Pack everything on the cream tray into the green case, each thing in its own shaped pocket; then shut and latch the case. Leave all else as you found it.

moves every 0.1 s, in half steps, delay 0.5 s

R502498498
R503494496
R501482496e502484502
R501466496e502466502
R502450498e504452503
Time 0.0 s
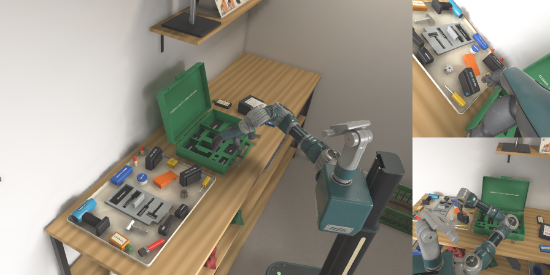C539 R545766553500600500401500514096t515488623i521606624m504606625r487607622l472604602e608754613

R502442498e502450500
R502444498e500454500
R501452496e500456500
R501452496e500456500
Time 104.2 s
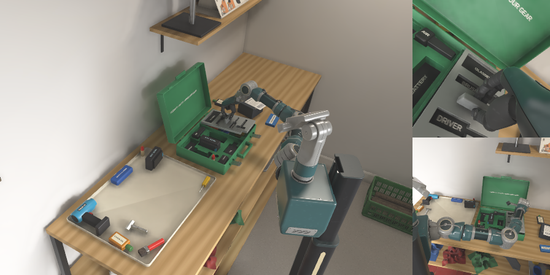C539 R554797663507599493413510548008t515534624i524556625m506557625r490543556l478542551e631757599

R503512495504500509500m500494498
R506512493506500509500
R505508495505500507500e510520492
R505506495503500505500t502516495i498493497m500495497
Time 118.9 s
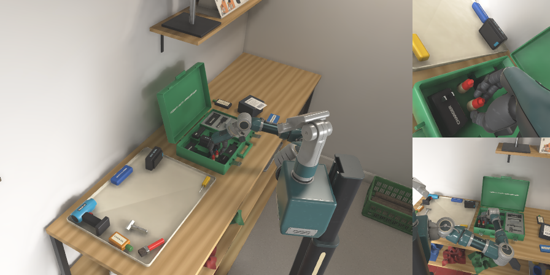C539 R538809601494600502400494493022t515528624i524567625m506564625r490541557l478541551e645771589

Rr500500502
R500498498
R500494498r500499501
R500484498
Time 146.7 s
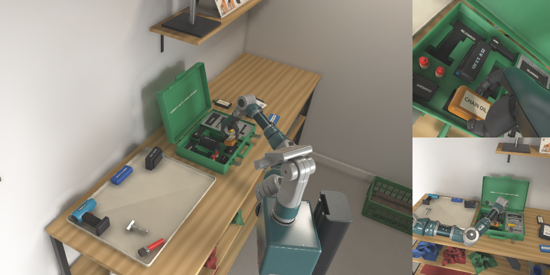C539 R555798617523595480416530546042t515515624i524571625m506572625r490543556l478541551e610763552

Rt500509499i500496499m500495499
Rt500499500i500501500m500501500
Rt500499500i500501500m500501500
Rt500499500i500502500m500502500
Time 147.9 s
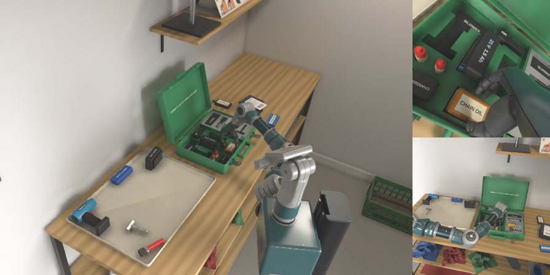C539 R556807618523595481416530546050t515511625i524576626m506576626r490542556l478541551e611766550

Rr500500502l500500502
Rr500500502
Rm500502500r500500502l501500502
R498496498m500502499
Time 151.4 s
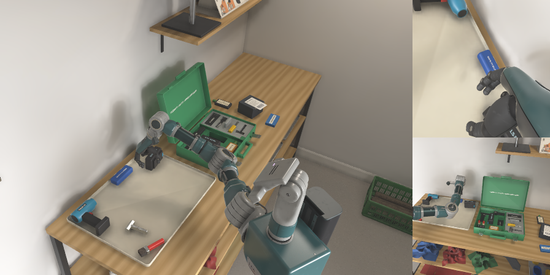C539 R458794557530595497405530492057t515511625i524583626m506583626r490540566l479539559e540764533

hold
hold
hold
hold
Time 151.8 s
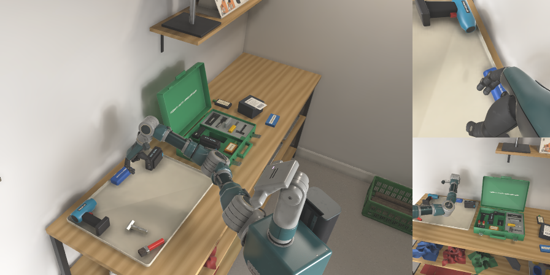C539 R451794550530595498405530488057t515511625i524583626m506583626r490540566l479539559e532764529

R491498484500494502500t500501500i500498500m500498500
R478496467501486504500i500499500m500499500
R457494440500474508500t501509499i499496500m500495499r500500499l500500499
R442494417500462512500t500502500i500498500m500497500r500500501l500500501
R429494400497454516500t500505500i500497500m500497500r501500500l500501500
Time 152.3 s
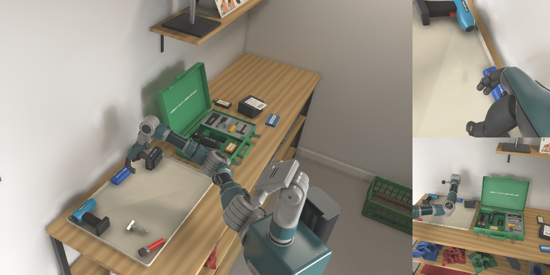C539 R451794550530595498405530488057t515511625i524583626m506583626r490540566l479539559e533764529

R426498395497452516500t500499500i500499500r500500501l500500501e446486487
R424502393495452515500e442480484
R422508392492450517500t500499500e439472481
R424514395491450516500m500501500e435460479
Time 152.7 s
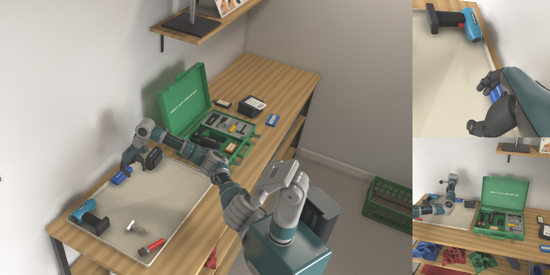C539 R445793542526596502407526475050t515515624i524580626m506580625r490540565l479539559e531763529

R425516397491452514500e428444473
R430518404491454514500e421426467
R434520413491458513500e419422455
R452518435492470511500e431442457
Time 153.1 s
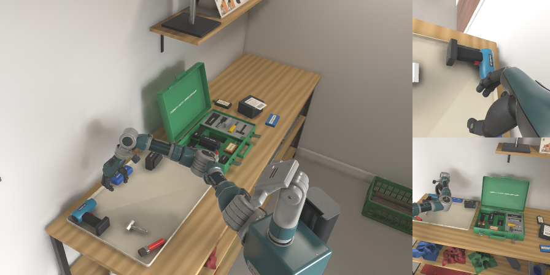C539 R429794521515599506418516444048t515515624i524579626m506578625r490540566l479539560e521760526

R470510459494482507500
R489504482495492503500
R500500492498496502500
hold
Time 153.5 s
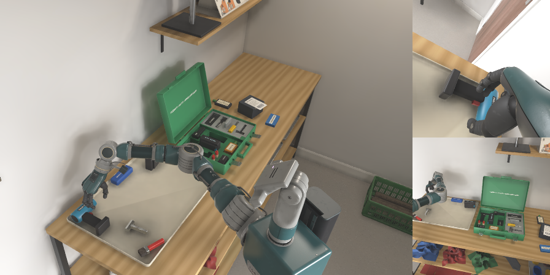C539 R413798500504600503441505419049t515515624i524579626m506579625r490540566l479539560e507749521

hold
hold
hold
R508496500
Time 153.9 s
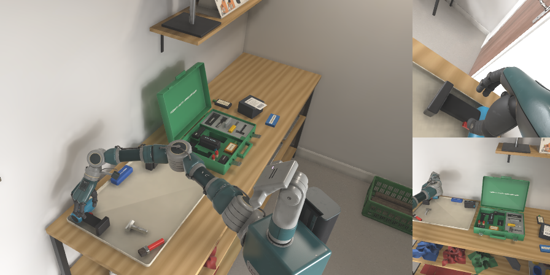C539 R406800493501600500451500413049t515515624i524579626m506579625r490540566l479539560e496741514

R510496500
hold
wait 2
R504506501
R504518501
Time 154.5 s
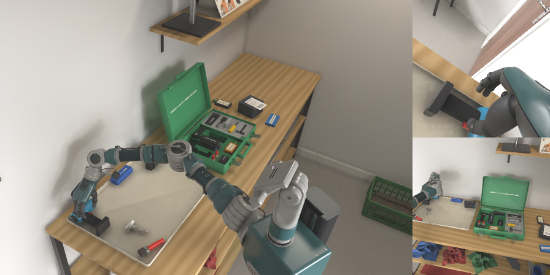C539 R407800493500600500452500412049t515515624i524579626m506579625r490540566l479539560e496741514

R504534503
R504544503
R505544503
R504538501t500503500i500497500m500497500
R504526499t500505500i500495500m500495500
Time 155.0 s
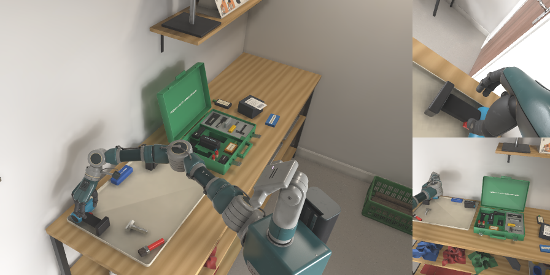C539 R407801493500600500452500412049t515515624i524579626m506579625r490540566l479539560e497741514

R505516497i500495500m500495500
R506506499t500504500i500494500m500495500
Rt500504500i500494500m500495500
Rt500504500i500494500m500495500e502510502
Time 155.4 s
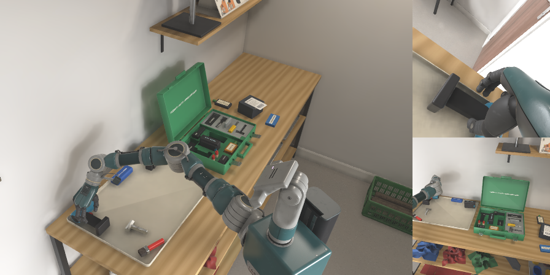C539 R407809494500600500452500412049t515515624i524579626m506579625r490540566l479539560e495741513

Rt500504500i500499500m500495500
Rt500501500m500494500
Rt500506499i500495499m500497499r500500499l500500499
Rt501518495i499489497m500491496r500500497l501500498
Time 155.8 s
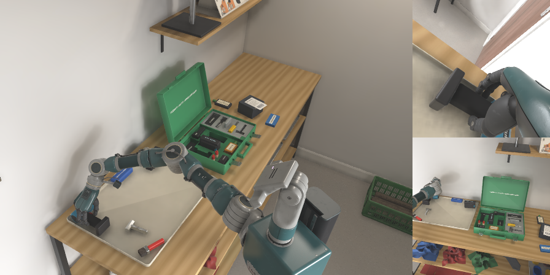C539 R407814494500600500452500412038t515520624i524573626m506573625r490540566l479539560e494741512

Rt503529491i498484496m499487494l501500497
Rt503530489i498484495m499486494r500500497
Rt503531489i498483495m499485494r500500497l501500497
R502496498r500500497
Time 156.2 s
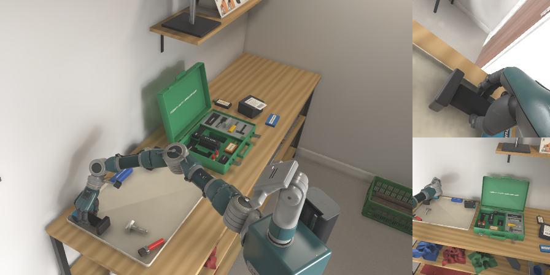C539 R407814494500600500452500412032t515522625i524570626m506569626r490540566l479539560e494743512

Rr500500497l501500498
Rr500500497l500500498
hold
Rr500501497l500501498
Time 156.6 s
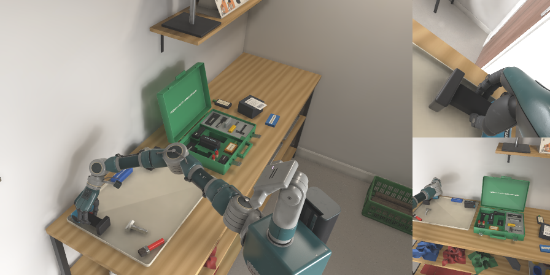C539 R407814494500600500452500412028t515525624i524568625m506568625r490540563l479539557e494743512

hold
R504492499
R504486499r500501499l500501499
R504466499
R505438497
R509410496r499501499l500501499
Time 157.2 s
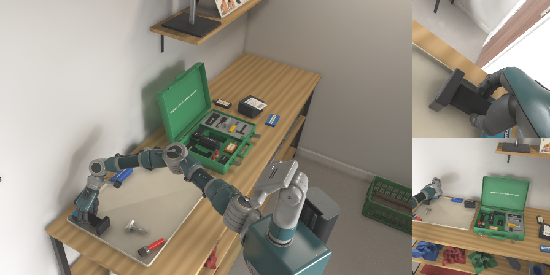C539 R407814494500600500452500412028t515525624i524568625m506568625r490540558l479540553e494743512

R514392493
R532400482
R559428469
R586460456
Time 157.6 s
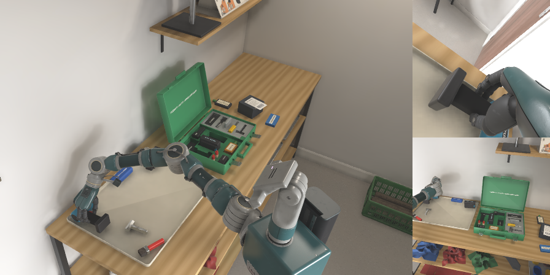C539 R407810494500600500452500412028t515525624i524568625m506568625r490541557l479541552e495743513

R605482446
R610492441
R606496442
R588498451
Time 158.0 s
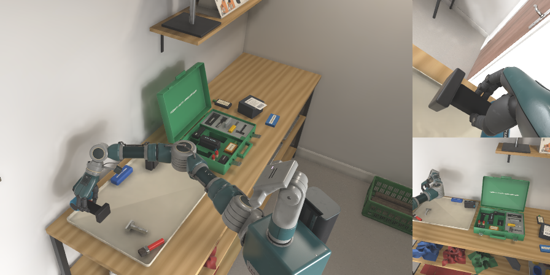C539 R410791491500600500452500412028t515525624i524567625m506568625r490542556l478542551e500743517

R562498466
R535498481
R514498491
hold
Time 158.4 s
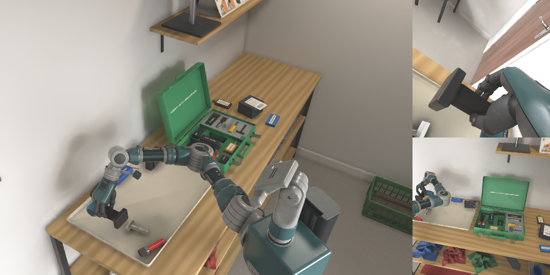C539 R431788481500600500452500413028t515525624i524567625m506568625r490542556l478542551e516752526

hold
hold
R504496499502500500500
B499500499
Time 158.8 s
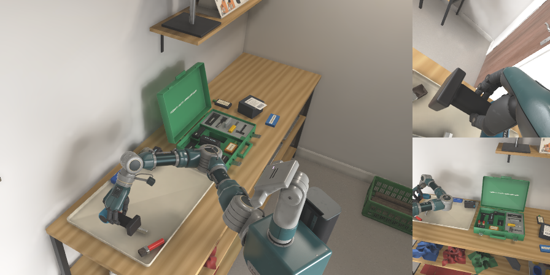C539 R442788475500600500452500412028t515525624i524567625m506568625r490542556l478542551e525756529

B496496492
B489490479
B480482462
B471475448
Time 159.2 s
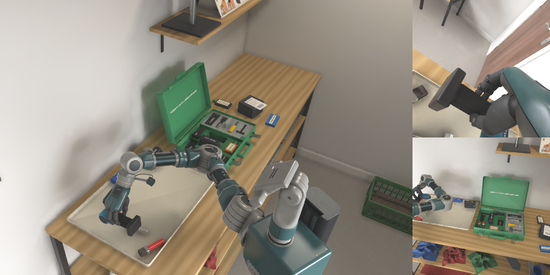C539 R442788475500600500452500412028t515525624i524567625m506568625r490542556l478542551e525756529

B464470437
B459467429
B457465425
B457465424
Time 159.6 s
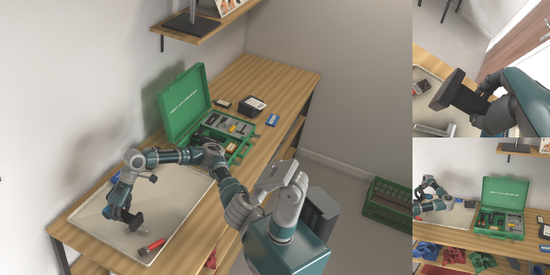C539 R445788482500600501449501414028t515525624i524567625m506568625r490542556l478542551e528756532

R501496496t505531489r500501500 B459467428
B463470434
B469474444
B476480457
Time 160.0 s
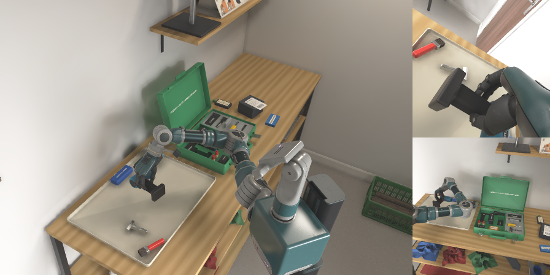C539 R466788527500600500434500425028t515525624i524567625m506568625r490542556l478542551e554756557

B484487472
B493494488
hold
Rt502531489
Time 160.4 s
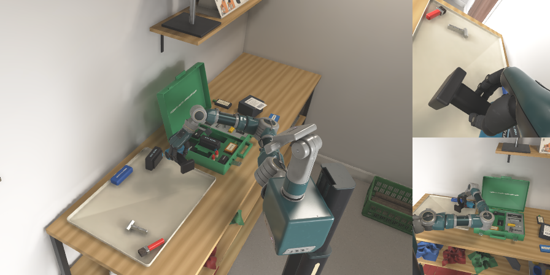C539 R497788569500600500420500440028t516524624i524567625m506568625r490543556l478542551e590756581

hold
hold
hold
hold
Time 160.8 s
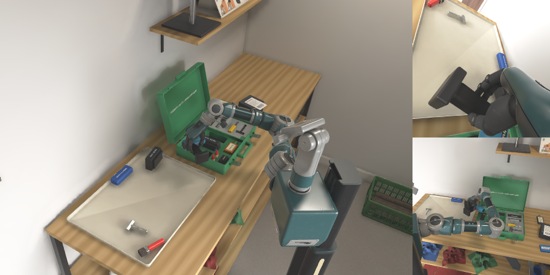C539 R510788582500600500416500446028t517524624i524567625m506567625r490543556l478542551e608756590

hold
hold
R505494507502494502500
R507492518501488504500
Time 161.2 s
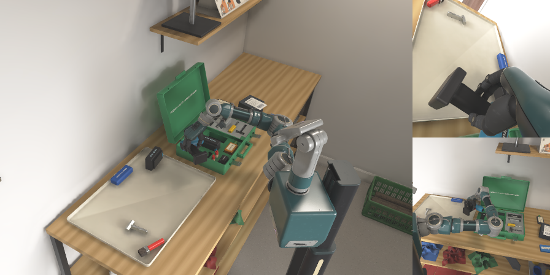C539 R509788581500600500416500446028t516524624i524567625m506567625r490543556l478542551e607755589

R512488539503478507500
R517488557502468511500
R520490570502458513500
R520496573501456515500t501531489
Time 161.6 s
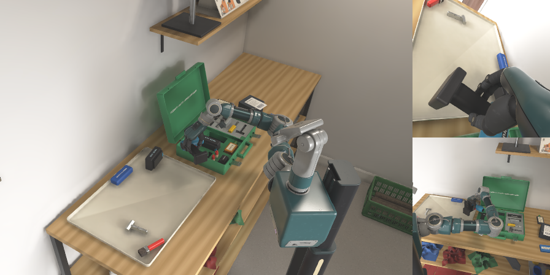C539 R509788581500600500416500445028t516524624i524567625m506567625r490543556l478542551e607756589

R517502567502460513500
R515510556502466511500
R511512535501476506500
R507510518501488504500
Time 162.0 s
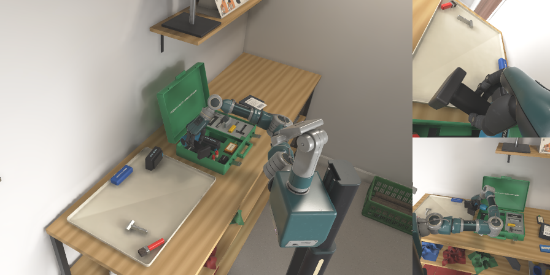C539 R511787591494600500428496431028t516524624i524567625m506567625r490543556l478542551e607756589

R503504505
hold
hold
hold
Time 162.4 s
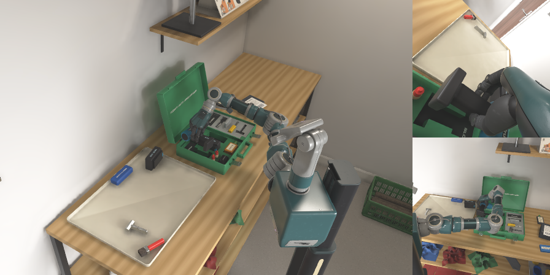C539 R514788604486599497449490414028t515524624i524567625m506567625r490543556l478542551e602754590

hold
R501498496
hold
hold
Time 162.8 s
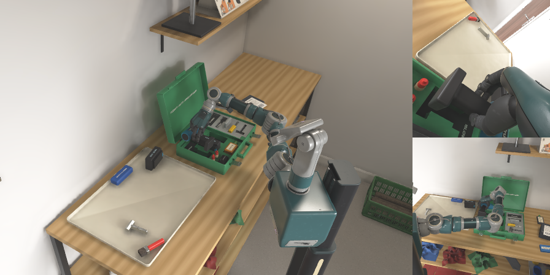C539 R514790606485599497452490413028t515524624i524567625m506567625r490543556l478542551e600753591

hold
R500502498
R500510498e496506499
R503524496502498500500
R503534496
R503538496
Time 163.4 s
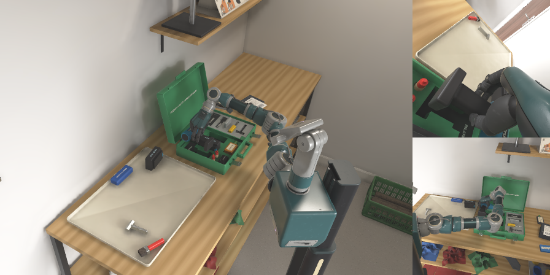C539 R514790605485599497452490413028t515524624i524567625m506567625r490543556l478542551e600753591

R501536496500500502500
R501528496
R502522498
R504514499
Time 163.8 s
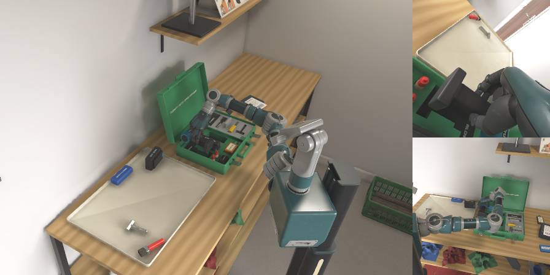C539 R514793605485599497452490413028t515524624i524567625m506568625r490543556l478542551e600754591

R504510501
R506508501
R504506503
R502506500498500502500
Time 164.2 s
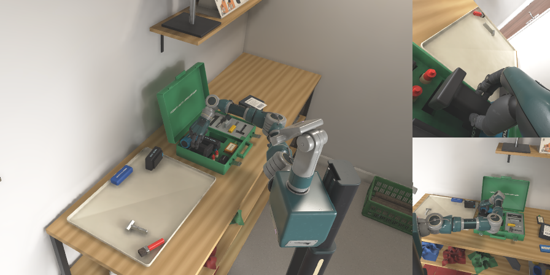C539 R514801605485599497453490412028t515524624i524567625m506567625r490543556l478542551e601754591

R500508498
R500506498498498500500
R500504498496498499500t501524493i498488497m500489496
R501500496498500500500t500508498i499496499m500496499
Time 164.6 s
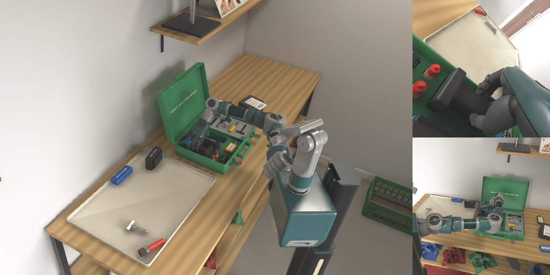C539 R514805606485599497453490412028t515524624i524567625m506568625r490543556l478542551e601754591

Rt500499500i500501500m500501500
R503496496t500499500
Rt500499500i500502500m500502500
Rt500499500i500502500m500502500
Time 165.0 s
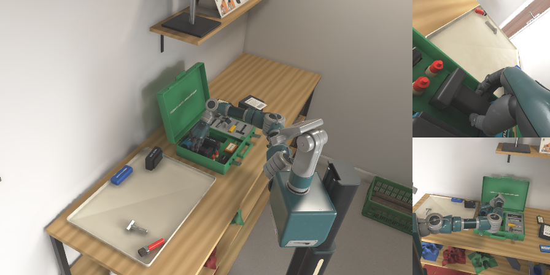C539 R514807606485599495453488412028t515524624i524567625m506568625r490543556l478542551e599754591

Rt500495500i500505500m500506500r500499501l500499501
Ri500505500r500499504
Rt500497500m500504500l501498505
Rm500504500r500499507l501499504
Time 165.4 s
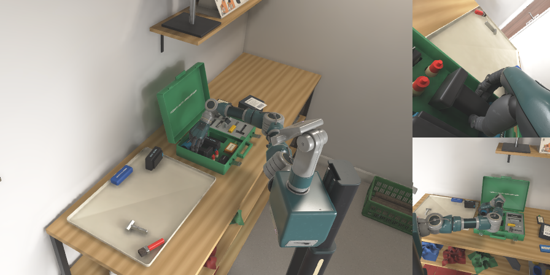C539 R514807606485599494453487413032t515522625i524569626m507569626r490543556l478542551e599754591

Rt500501500
Rm500504500r500499505l501499503
Rr500500502
Rm500504501l500499502
